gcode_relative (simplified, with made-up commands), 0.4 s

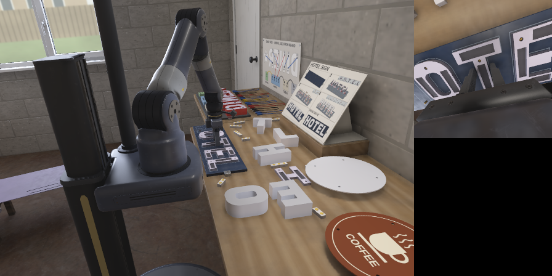R 287 403 26, 0 0 -100, 1 -100 0, 34. Base. Camera 114 -775 540, 10 92 -38, 99 -14 -7

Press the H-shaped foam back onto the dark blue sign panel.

G91 G1 X5.0 Y-8.3 Z20.6
